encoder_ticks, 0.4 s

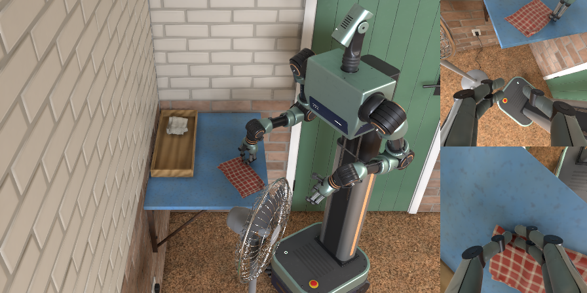R joints -23 9 122 -8 -99 -100, 292 -332 840, 1 -28 -96, -21 94 -28, 4, tips 0 -11 145, 12 10 147, -12 9 146. L joints -38 -5 144 30 -96 41, 248 104 941, 17 -54 -82, -80 -56 20, 30, tips 0 24 146, 12 -23 147, -12 -23 147. Torso joints 800. Base. Camera 1283 1107 2322, -40 -67 -63, -86 51 -1
1783,2151,3438,1953,925,911,4,0,-11,145,12,10,147,-12,9,146,1617,1992,3681,2384,961,2511,30,0,24,146,12,-23,147,-12,-23,147,800,0,0,2048

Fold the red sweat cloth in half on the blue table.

1796,2350,3409,2297,944,922,5,0,-11,146,12,11,146,-12,12,147,1617,1992,3681,2384,960,2511,30,0,24,146,12,-23,146,-12,-23,147,800,0,0,2048
